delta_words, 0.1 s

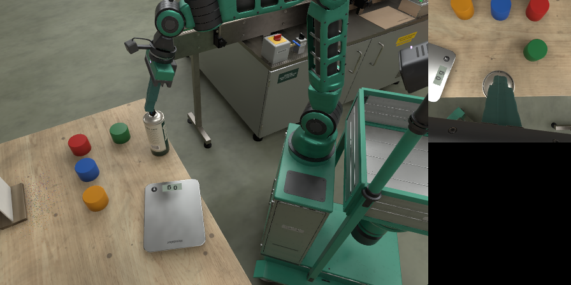R -194 594 666, -32 94 -11, -33 0 94, 0. Camera 800, 0 75 66, 100 0 0

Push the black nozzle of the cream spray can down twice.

R up 5 tipaway 0
